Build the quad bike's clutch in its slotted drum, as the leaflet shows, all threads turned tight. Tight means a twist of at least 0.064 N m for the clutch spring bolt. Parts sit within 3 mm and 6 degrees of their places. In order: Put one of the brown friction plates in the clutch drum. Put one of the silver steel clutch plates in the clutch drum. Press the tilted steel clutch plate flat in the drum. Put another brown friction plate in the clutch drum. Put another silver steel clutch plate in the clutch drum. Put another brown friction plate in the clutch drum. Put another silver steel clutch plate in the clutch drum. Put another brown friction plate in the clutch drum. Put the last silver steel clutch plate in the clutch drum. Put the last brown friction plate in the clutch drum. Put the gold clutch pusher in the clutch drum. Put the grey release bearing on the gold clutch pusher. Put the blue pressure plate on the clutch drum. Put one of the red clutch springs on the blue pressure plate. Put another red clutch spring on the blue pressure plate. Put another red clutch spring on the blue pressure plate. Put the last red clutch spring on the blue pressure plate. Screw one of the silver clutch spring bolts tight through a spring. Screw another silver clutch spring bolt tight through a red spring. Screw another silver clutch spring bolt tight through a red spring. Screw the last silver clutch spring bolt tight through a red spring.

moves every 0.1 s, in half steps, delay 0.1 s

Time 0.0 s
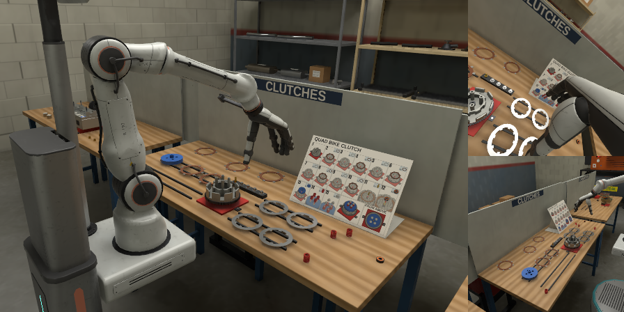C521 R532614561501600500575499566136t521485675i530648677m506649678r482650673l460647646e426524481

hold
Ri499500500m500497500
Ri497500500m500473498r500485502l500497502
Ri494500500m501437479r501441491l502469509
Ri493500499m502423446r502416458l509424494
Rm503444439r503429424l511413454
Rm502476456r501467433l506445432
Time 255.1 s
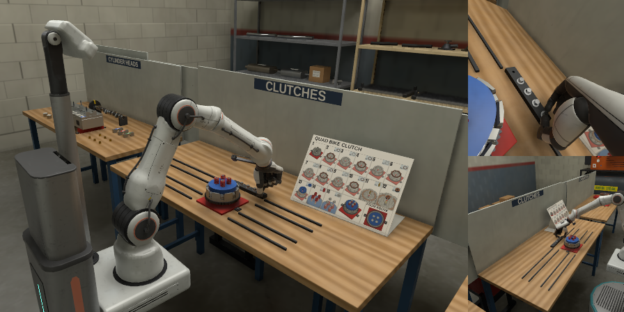C521 R538681616501600503534496594001t524550655i525583657m509562605r485557594l469556585e461568523

Rt500500499i500499499
Rt500504498i500497498m500500497r500501497l501500498
R499498499t501508496i501495496m500499495r500500496l501501496
Rt501508497i501494497r500500496
Rt501508497i501493497m500500495r500500496l501501496
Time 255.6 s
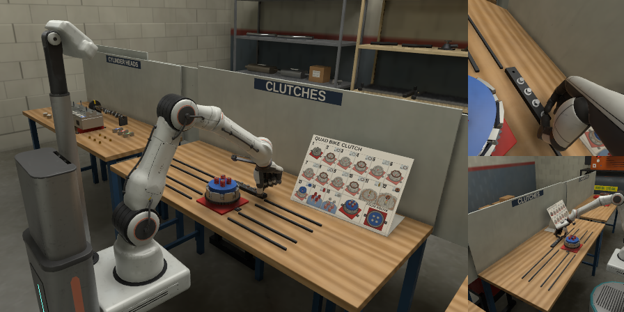C521 R538681616501600503534496594000t524551654i526581656m509562603r486557591l470556583e461568523

R499500499m500500495r500500496l501501497
R499504499r500501496l501501497
Rm500500496r500501496l500501497
Rm500500496r500501496l500501497
hold
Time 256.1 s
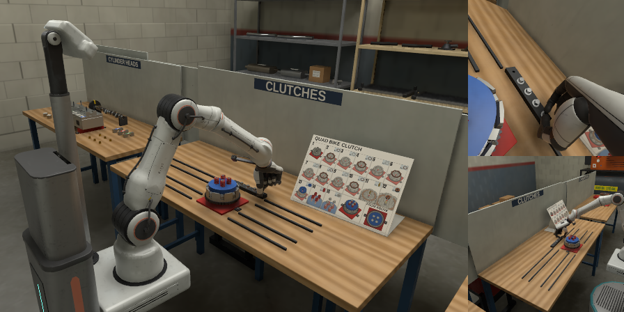C521 R538681616501600504534496594000t524552654i526580656m509561595r486558585l470558577e461568523

Rm500501496r500501496l500501497
R499498499
R497486497
R492470497m500502498r499502498l500500499
R473450493500502500500
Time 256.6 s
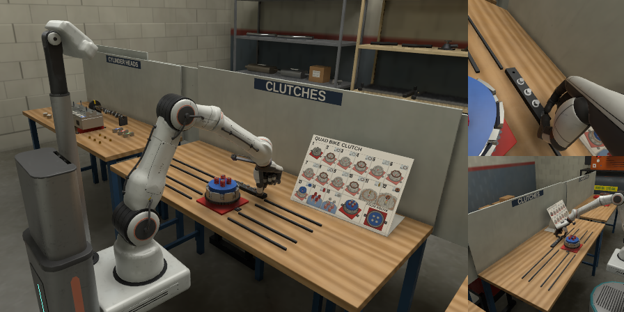C521 R537680616501600503534496594000t524552654i526580656m509562590r486559581l469559573e461567523

R451438490500504500500
R429422485499506499500
R419410484499506499500
R412402482499506501500
R411410481499506501500
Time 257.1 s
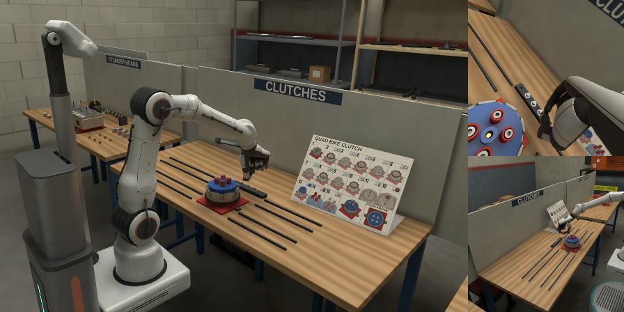C521 R523662614502600504538495592000t524552654i526581656m509564589r485560579l468559573e445560512

R401436480499508501500
R397470478497508503500
R417504484497506503500
R449524488
R477522494
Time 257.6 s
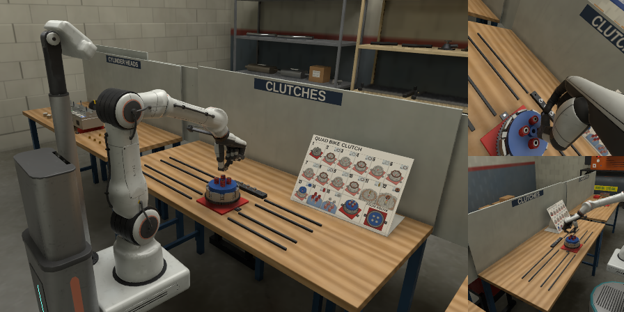C521 R497650609503600504545496589000t524552654i526580656m509564589r485560579l468559573e428558494

hold
hold
hold
R499508499
R499518499
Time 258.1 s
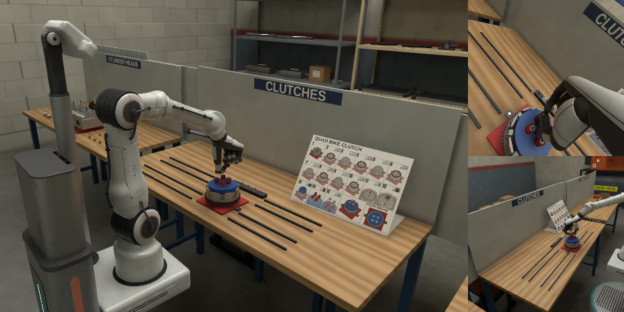C521 R495652609502600503544497590000t524552654i526580656m509564589r485560579l468559573e427558494

hold
R500502500
Ri501492496r500501500
hold
Rt502509497i502490495m500500501
R500500497t502515493i503485491r500500501
R500504497t503517492i504483490
Rt503517492i504482490r500501500
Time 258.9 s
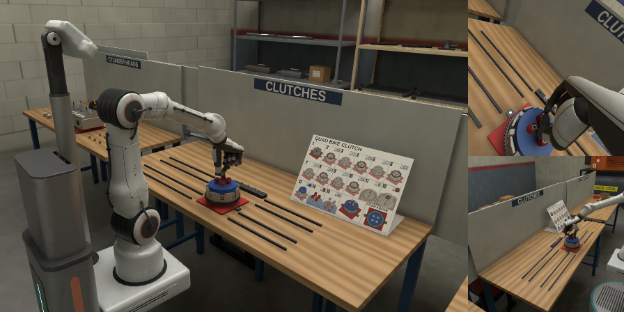C521 R495655609501600503544497590000t524552654i526581657m509564589r486561580l468559573e428558495

R499504499500504500500m500500499r500501499
R497504497500516500500t503517492
R503502497499528499500t503516492i492491494
R504500499499534499500t505516492i493490494
R507500499499534499500t505516492i495487492
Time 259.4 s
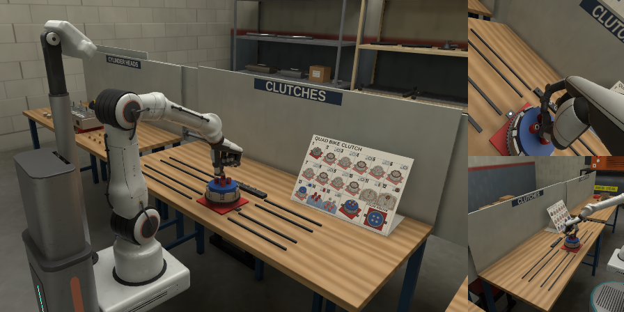C521 R494655608501600503552497586000t522555653i536574654m509564589r486561580l468559573e427558493

R514500494499534499500
R514500492499534499500
R517500489499544501500
R516500487496562507500
R516500487493578513500
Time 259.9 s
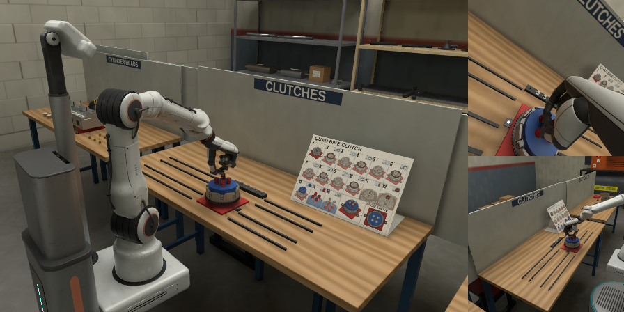C521 R492655610502600502580497561000t520554654i528571653m509564589r486561580l468559573e428558494

R516500485494590520500t506519490i502489494
R514500480496598527500
R511500477498604524500
R506500475503608517500
R499500476503608509500t505521490i502488493
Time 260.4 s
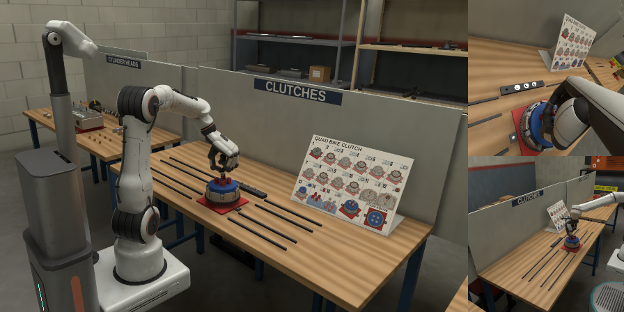C521 R494655611485599504597515481000t522554654i528570653m509564589r486561580l468559573e436560514

R493500476500608506500
R489500480500608503500t505522490
R487502484499608501500i502487492
R486502486499608501500t504522489
R482502490500606503500
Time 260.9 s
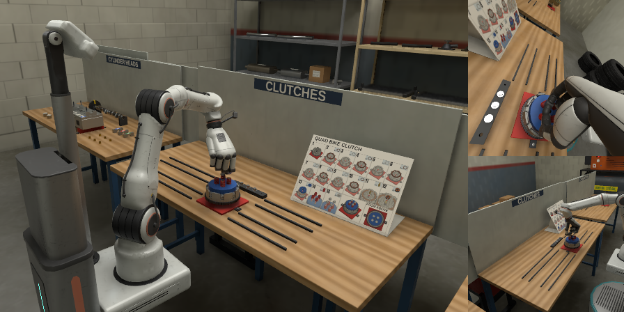C521 R495654610495598518535519408000t523555655i529569655m509564589r486561580l468559573e444566532

R479502496500606503500t505523489
R477502500501608504500
R479502504501604504500
R480502508500602503500t505523488i503486490
R480502511500578503500
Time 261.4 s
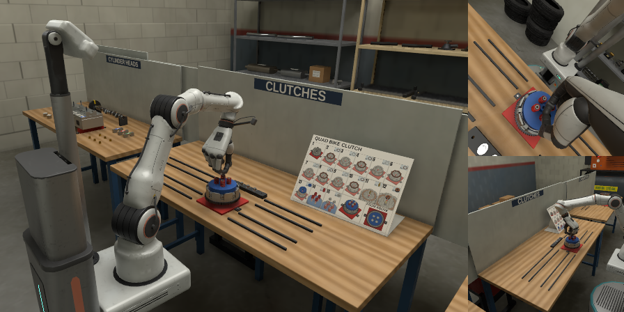C521 R496654608513598515442520421000t522555656i527570655m509564589r486561580l468559573e453571538

R482502513503542503500
R483502514503518503500t504518491i502490493m500499502r500499501l501500501
R483502514501506501500t503505496i500502498m500499508r500498506l501498505
Rt502493499i498514501m499498514r500497511l501497510
Rt502490500i498517502m499499509r500498507l501498506
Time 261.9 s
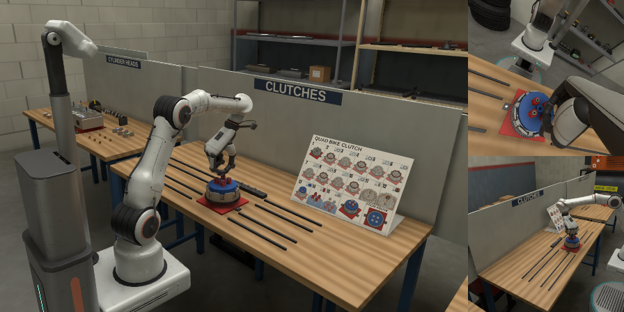C521 R496655608517598509415519450000t522556655i527571655m509563591r486560582l469558574e455571537

Ri496519504m500500503
Ri496519506m500500503r500500503l501500502
Ri495518507m500500503
Ri496514505
Ri500498500m500500503r500499502l500500502
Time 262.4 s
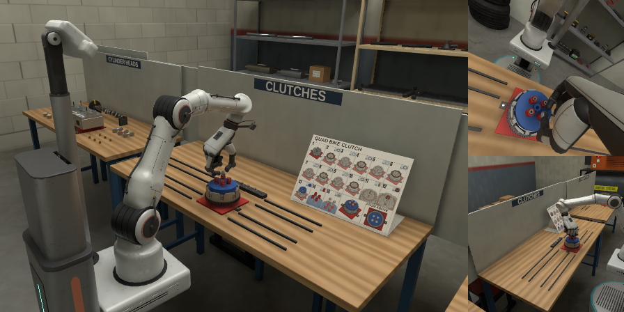C521 R494655610516598510415519450010t524546655i524592657m509562603r486558591l470556582e455571538

Ri501493499r500499502
Ri501492498l500499502
Ri501495499
hold
hold
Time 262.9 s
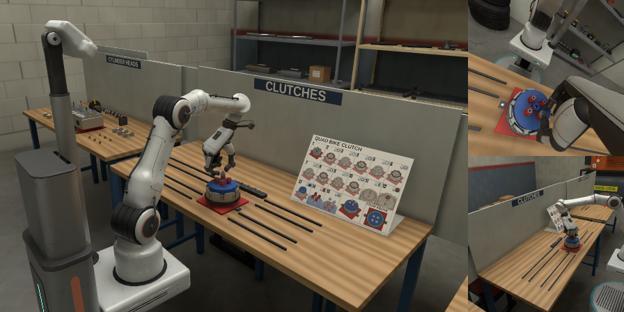C521 R494655610516598510415519450008t524546655i525589657m509562605r486557594l469555585e455572538

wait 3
R499498496
hold
hold
R501496493500460500500t500499500
R503494492500418500500t500500499i500498499l501500499
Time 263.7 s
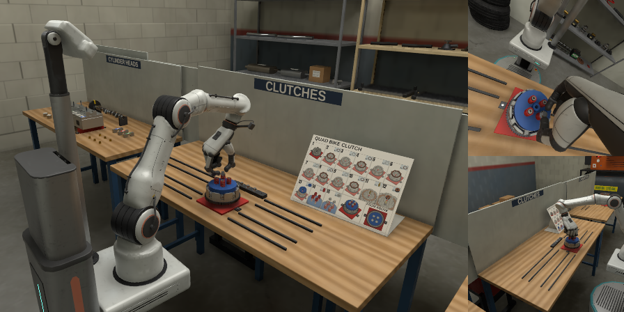C521 R494655610516598510415519450007t524546655i525588657m509562605r486557594l469555585e455571538

R501494493500400500500t500499500i500499500l501500500
R501496493500392500500t500501500
R503498494500390500500
R501498496499390499500
R501498496499388499500
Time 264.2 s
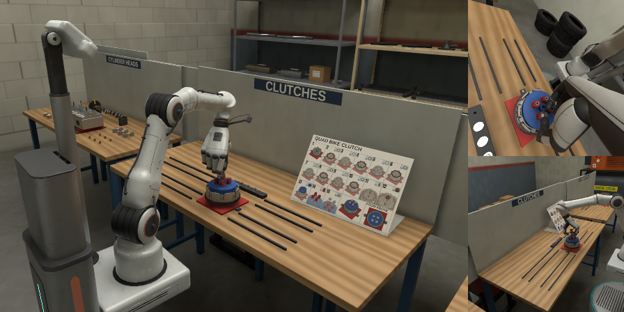C521 R494654609502598520488520403007t524546655i525587657m509562605r486557594l470555585e448569536

R503498494499388499500
R504498496499388499500
R503498497500388497500
R501498499500390494500
R501498499499388490500i500498500
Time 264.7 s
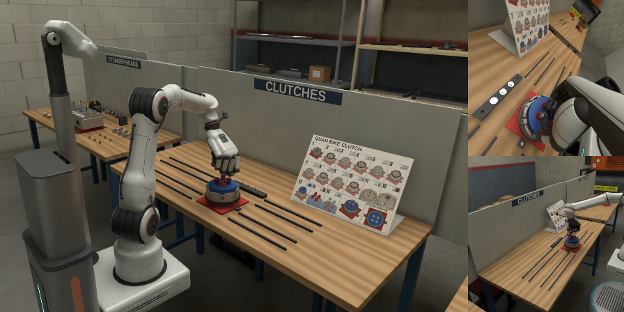C521 R494654608484598511579519441007t524546655i525587657m509562605r486557594l470555585e439562522

R499498499499394482500t500504500i500494500
R497500497503396475500
R497500497507418476500t500504500i501494500
R497498497507454484500t500503500i501494500
R499500499504480493500t500499500i500497499
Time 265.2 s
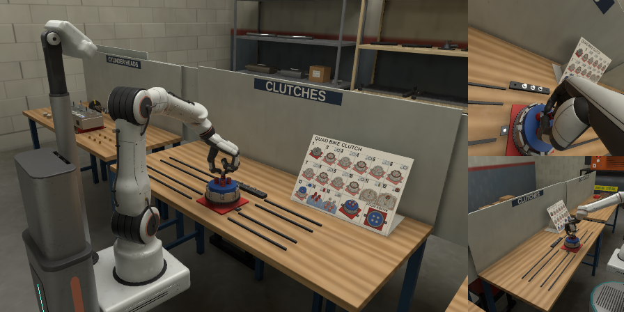C521 R494655608495600497596505526001t524550655i525583657m509562605r486557594l470555585e432558502

R500500497503500500500t501505497i501493495m500500498r500500498l500501498
R500500497500532508500t502512493i503487491m500499495r500500496l501500496
R501498499498568518500t502517491i504483489r500500496l501501496
R500498500498594524500m500500495r500500496l501501496
R500500500500604523500t502517492i501482490m500500495r500500496l501501496
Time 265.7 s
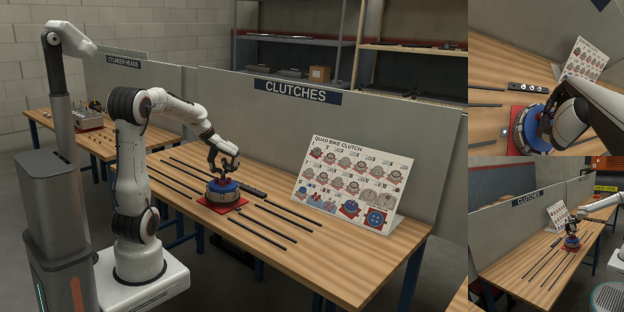C521 R495655608495600500597505523000t525552653i527580656m509561602r486557591l470555582e433558505

R499500501501606516500r500500496
R497500500500608508500t504517491i496485492m500500496r500501496l500501497
R496500501497610503500t506518490m500500496r500501496l500501497
R496500501497610500500
R494502500499612501500m500501496r499501496l500501497
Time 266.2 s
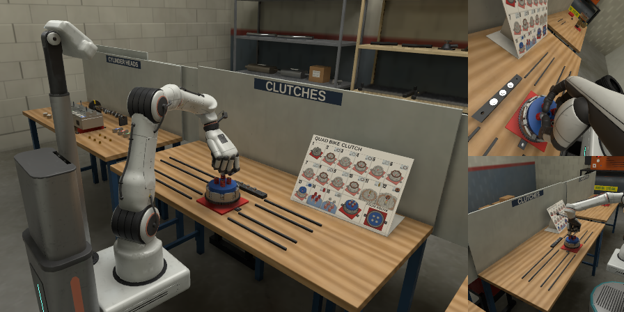C521 R494654608488598515564519426000t522551655i529578656m509561595r486558584l470557576e440563525

R494502503500610503500
R496502504500610503500
R497502506500608503500t506518489m500502498r500502498l500501499
R499502504500608503500
R500502506501604501500
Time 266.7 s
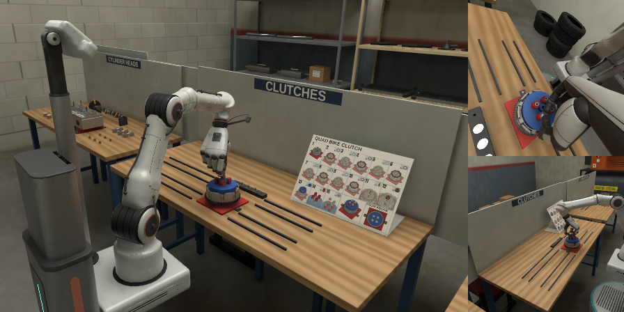C521 R494654609506598519477520405000t523551655i527579657m509562591r486558581l469559573e450570538

R501500504501588501500
R503500503503560503500
R504500501503530503500t504512494i501489495
R503500500503506500500t501503499i500497499
R504498499503484500500t500499500i500501500
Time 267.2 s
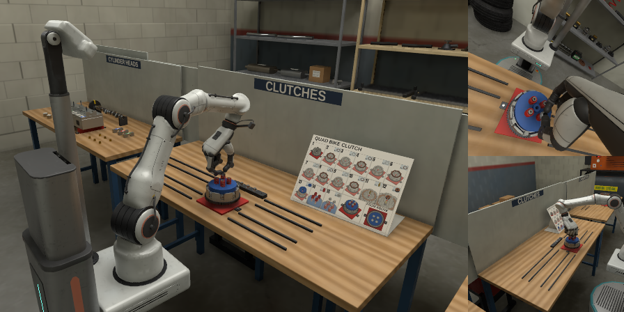C521 R494655609516598509416519449000t523551655i527579657m509564589r486560580l469559573e455571538

R503498497501446501500t500498500i501502500
R503498494501414501500t499497500i500502500
R501498496500396500500t500496500i500502500
R503496494499388499500t500495500i499506500m500499504r500499502l500499502
R503498494499382499500t501497500i499506499m500498509r500496505l500500504
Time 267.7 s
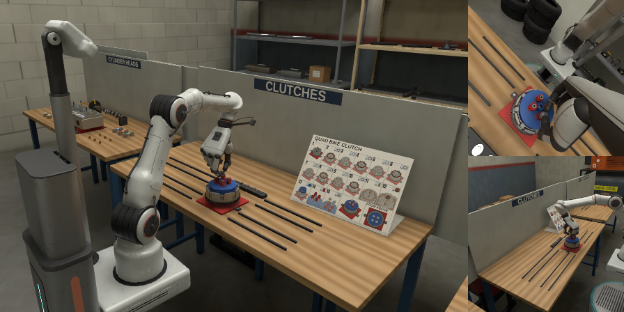C521 R494654609508598518456520412003t523549655i527582657m509564589r486560580l469559573e451571538

R503498494500382500500i499504500m500497511r500498509l500498506
R503498494500382500500t501500500i499501500m500499510r500499506l502496506
R503498497500382497500m500500507r500500504l501497506
R503498497500382497500m500500503r500500503l501498504
R503496497500382497500m500500502r500500503
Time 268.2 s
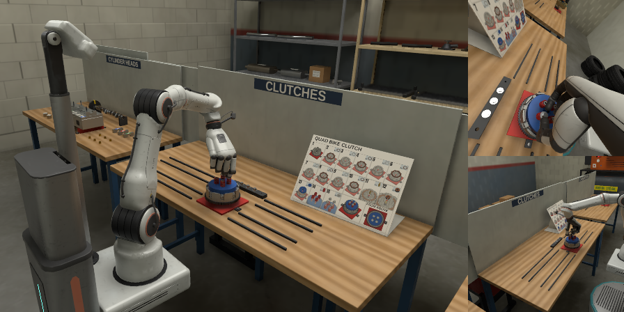C521 R494655609488598516559520422007t524546655i525588657m509561603r486557588l470555580e441564527

R503496497499384490500r500500503l501500503
R500498500497386480500t500502500i500498500m500501502r500500504
R497500500503394475500t500505500i500495500
R497500497507402473500
R497500494510422479500t500504500i501495500
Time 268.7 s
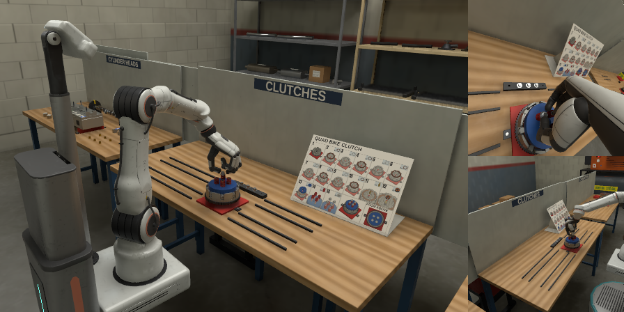C521 R494655608492600498598508516005t524548655i525586657m509562605r486557594l470555585e433558506

R499498496509448486500t500498500i501495500
R500498500506472494500t500498500i500499500
R500498500t501504498i501495497m500500498r500500498l500500499
R500498497503498500500t501512494i502489493m500499495r500500496l500500496
R500498497t502518491i503483490r500500496l501500496
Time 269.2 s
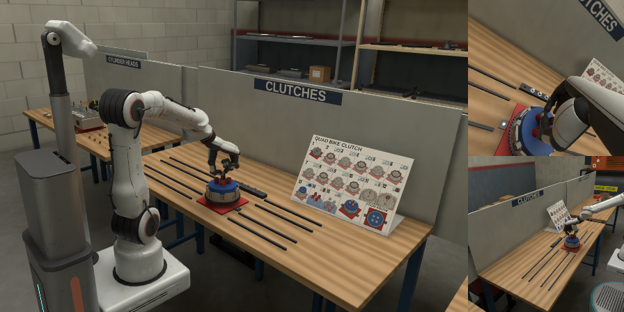C521 R495655608503600501583497556002t524549655i526582657m509562606r486557594l470555585e429558495

Rm500500495r500500496l501501496
R499498499499510501500t502516493i503483491m500500495r500500496l501501496
R501498499496534507500r500500496
R501500499494554511500t502516492m500500496r499501496l500501497
R501500499494562514500m500500496r499501496l500501497
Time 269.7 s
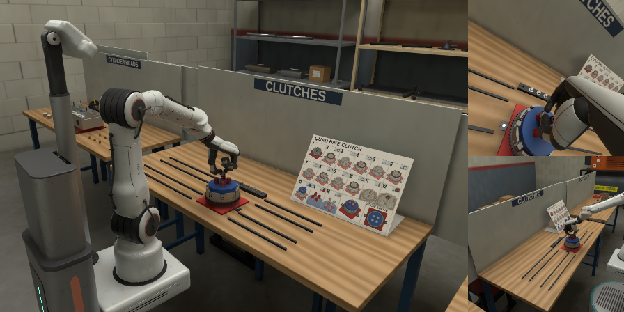C521 R495655608501600501588499547000t524552654i526580656m509562597r486557587l470556578e430558497

R501500499496570518500
R503500497498588524500m500500496r500501496l500501497
R500500497500606523500
R497500497501614513500m500501497r500502497l500501498
R496500499500618503500
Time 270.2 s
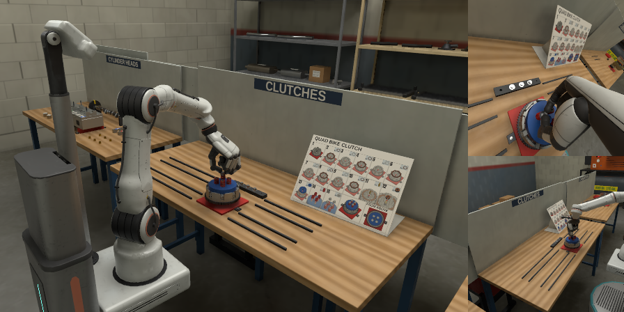C521 R494655608484598506594517472000t524552655i526580656m509562591r486558581l469558574e436560514

R497500500499620501500m500502498r499502499l500501499
R499500501499618501500
R499500501499616501500
R499500504500616503500
R500500503500616503500
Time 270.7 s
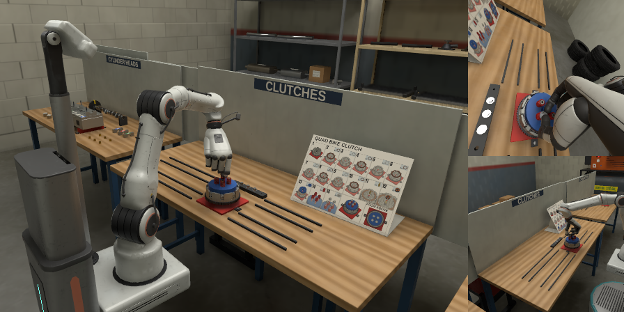C521 R493655609498598519516519403000t523552655i526580656m509564589r485560580l469559573e445567534

R501500504500614503500
R501500504501608501500
R503500503501596501500
R504498501501566501500
R504498499504534501500t503513493i503488493r500501499
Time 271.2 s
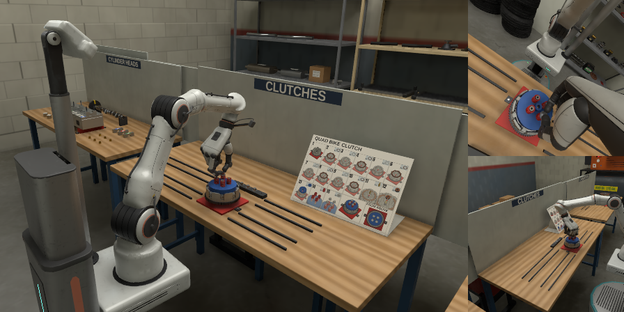C521 R493655609515598512430519431000t524552655i526580656m509564589r485560580l469559573e454572539

Rt501504498i501496498
R503498497503490500500t500499500i500501500r500499500
R503496494501452501500t499498500r500499500
R504496493501418501500t499497500i499502500
R503496494500400500500t500497500i499503500
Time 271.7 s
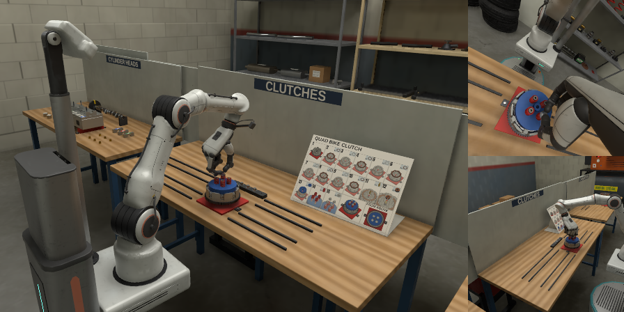C521 R494655609514598512424519437000t524552654i526581657m509564589r486559580l469559572e454571538

R503498494500388500500t500495500i499505500m500499503r500500502l500499502
R503498494500382500500i500505500m500499508r500499505
R501498493499382499500t501498500i500503500m500497511l501497507
R503498494500384497500m499498510r500498509l501499504
R504498496500382497500m499500508l501498507
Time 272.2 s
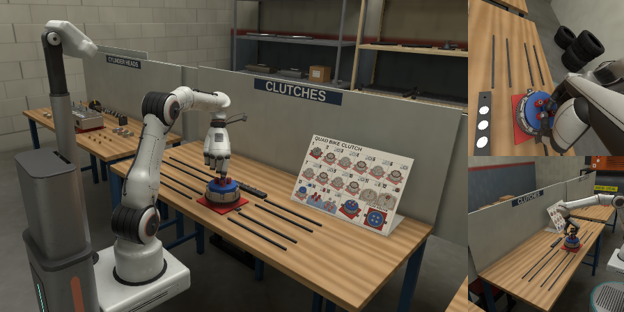C521 R494655609496598519515520403007t524546654i525587657m509562596r486558584l469558576e446567534

R504496496499382499500m500500503r500499506l501499506
R503496497500384500500m500501503r500500503l501498504
R503498500500386492500r500500503l501500502
R500500500499386482500i500499500m500501502l501500501
R496500499503394475500t500505500i500495500
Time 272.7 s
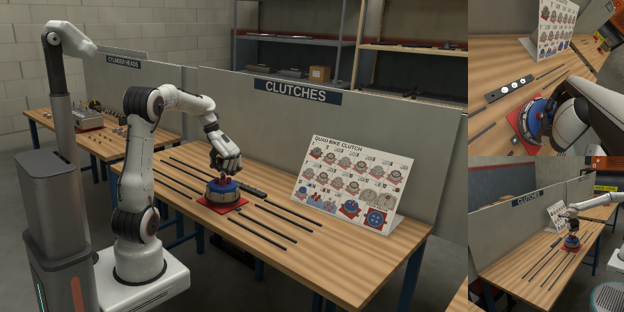C521 R494655608482598507590519461007t524546654i525587657m509561604r486557592l470555583e437560516

R497500497507404473500m500500501l500500501
R497500497510416476500i500495500
R499498496509442486500t500498500i501495500
R500498497506468494500i501495500
R501498499504490499500t500502498i501496497m500500499r500500499l501500499
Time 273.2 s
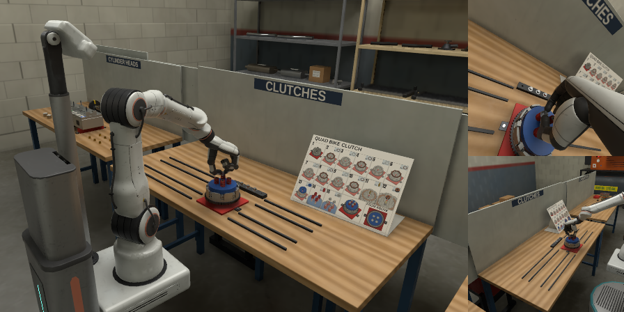C521 R494655608502600500586498551000t524550655i525583657m509562605r486557594l469555585e429558496

R499500499501508501500t501511495i502490493m500500496r500500496l501501497
R499500499497532506500t502517492i503485490m500499495l501501496
R499500499496550510500t502515493i503484491m500500495r500500496l501501496
R500500500496558513500t503516493i503483491m500500495r500500496l501501496
R500500500496564516500t502516493m500500496r500500496
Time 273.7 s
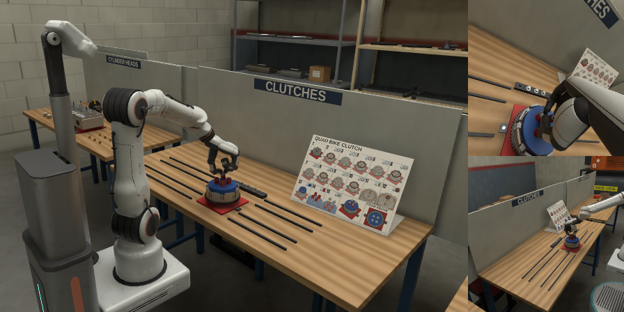C521 R495655608499600500593501537000t524552653i527580656m509561600r486557590l470556581e431558499

R501500499497582523500m500500496r500501496l500501497
R500500500500602525500m500500496r500501496l500501497
R499502501501614516500
R496500501500618506500t503517491m500500496r499501496l500501497
R496500501499616501500
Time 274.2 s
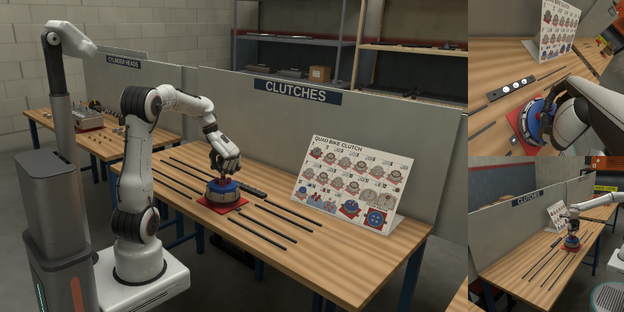C521 R494655608484598509588519456000t524552654i530579656m509562594r486558584l470558576e437561518

R497500503499618501500m500501497r499501497l500501497
R499500504499616501500
R500500506499618501500t505517490m500502498r500502498
R501500504500618503500
R501500504501616501500
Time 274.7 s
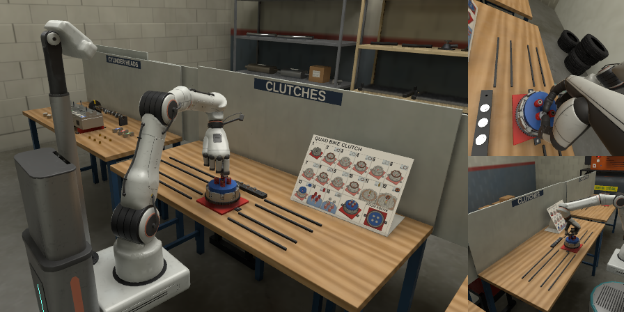C521 R493655609501598519499519402000t524552655i530579656m509563590r486559580l469559572e446568535

R504500504501610501500
R506500503501602501500
R506500500501574501500
R506500497503542503500t504515492i498485492r500501500
R506500497504516501500t502507497i499494497
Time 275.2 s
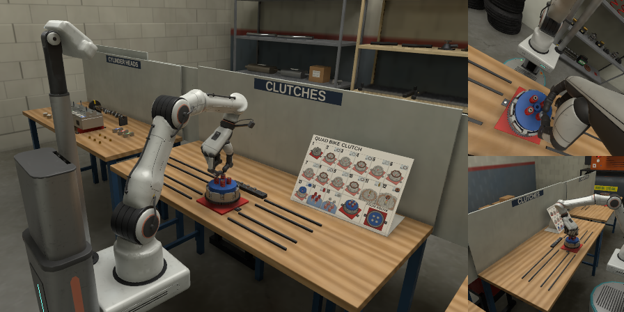C521 R493655610517598509419519444000t524552654i531579656m509564589r486560579l469559572e454572538

Rt501500500i502500500r500499500
Rt500499500i505501500r500499500
Rt500498500i502502500
R503500497500500500500t500497500i501502500
Rt500495500i500505500m500500501l500500501
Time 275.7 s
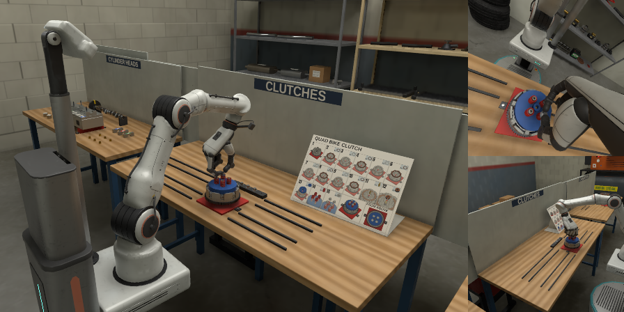C521 R494655610517598510415519450000t524551654i531581657m509564589r486559580l469559572e455571537

R500498497i497507500m500499507r500497504l500499502
Ri496505500m500497510r500498509l501497508
Rm500498511r500499507l501498505
Ri497500500m500500508r500500505l502497505
Rm500501506r500500503l501498504
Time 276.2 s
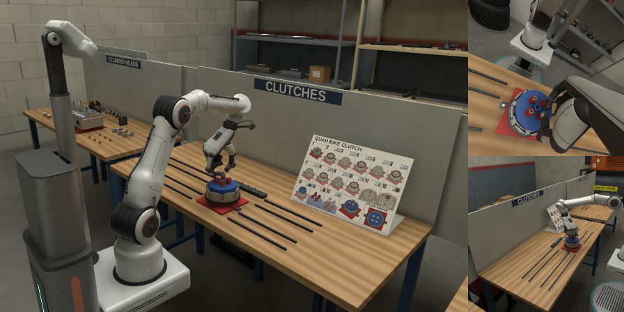C521 R494655609517598509415519450007t524546654i527588656m509561599r486557587l469557578e455571537

hold
Rr500500503
Rm500500501r500500503l500500502
R500498497500498500500r500500503l500501503
R499496496500466500500l500501502
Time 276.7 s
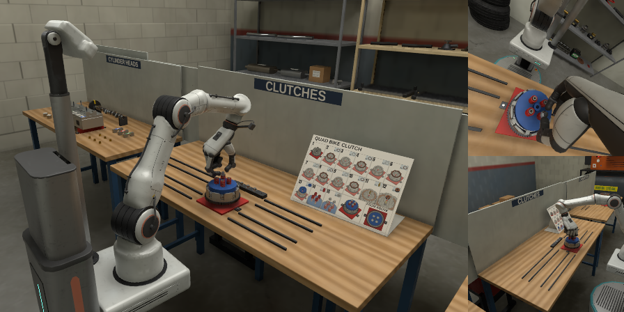C521 R494655609517598509415519450008t524546654i525588657m509562605r486557591l470554583e455571537

R500494494501428501500
R500494494501404501500
R500498494500392500500
R500500494499386499500
R501498493499386499500
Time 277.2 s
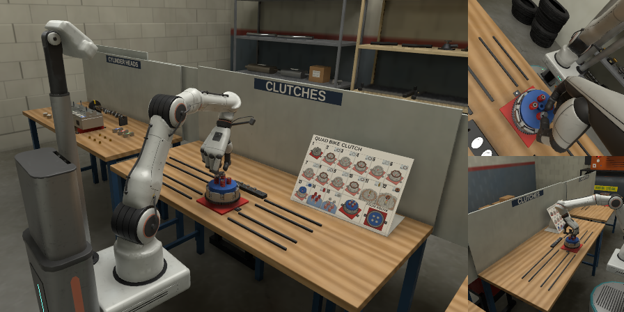C521 R494655609506598519465520409008t524546654i525588657m509562605r486557593l470555585e450570538

R503498494499384499500
R504498496499382499500
R504498496500384497500
R504496496501384499500
R503498497499384496500
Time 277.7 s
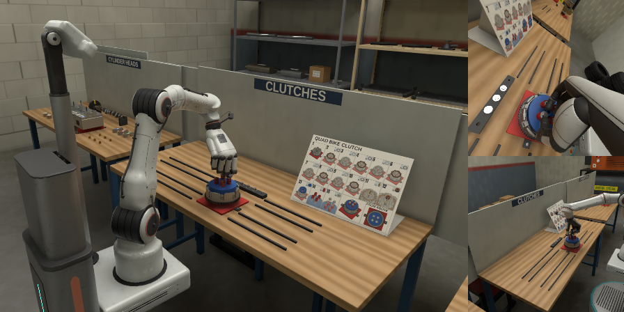C521 R494655609486598514565520427008t524546654i525588657m509562605r486557593l470555585e441563526

R501500499497386486500
R499500499500390477500t500505500i500495500
R496498499506398475500
R497500497509410475500i500495500
R499500496507438482500t500498500i500495500
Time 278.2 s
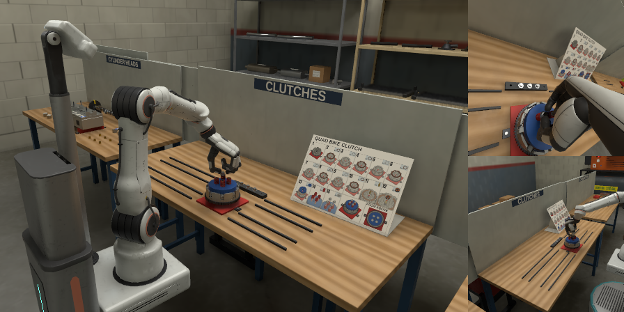C521 R494655608494600498597507521003t524549655i525584657m509562605r486557593l470555585e433558504

R499500496507466490500i500495500
R499500499506490497500t500499500i500499500
R500498497501510501500t501507497i501494496m500500498r500500498l501500498
R500500497497544511500t502514494i503488492m500499495r500500496l501500496
R501500499494574520500t502518492i503483490r500500496l501501496
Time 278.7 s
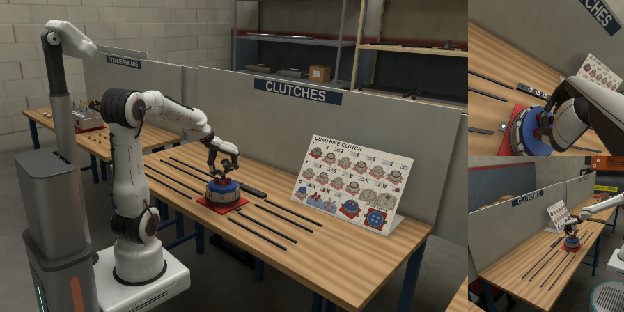C521 R495655608503600501587497549002t524548655i525582657m509562605r486557593l470555585e429558496

R500500500496592524500t502515493m500500495r500500496l501501496
R500500500498604527500t502516493i503484491m500500495r500500496l501501496
R500500500500608520500r499500496
R497500500500612508500m500500496r499501496l500501497
R497500500500616503500t503517491m500500496r500501496l500501497
